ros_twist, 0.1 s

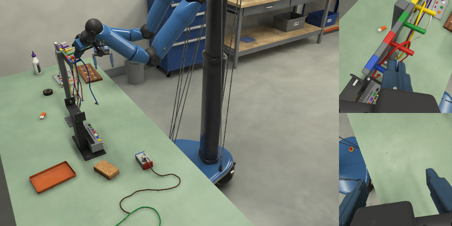R 534 -241 185, -2 57 -82, 100 4 0, 94. L 665 178 446, 42 -54 -73, -78 -62 0, 3. Base. Camera 588 1715 1056, -20 -81 -54, -97 25 -2

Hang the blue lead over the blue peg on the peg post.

right_twist: {linear: {x: 0.000, y: 0.000, z: 0.000}, angular: {x: 0.00, y: 0.00, z: 0.00}}
right_gripper: {position: 0.094}
left_twist: {linear: {x: 0.057, y: 0.021, z: -0.011}, angular: {x: 0.00, y: 0.06, z: -0.49}}
left_gripper: {position: 0.000}
cmd_vel: {linear: {x: 0.000, y: 0.000}, angular: {z: 0.00}}
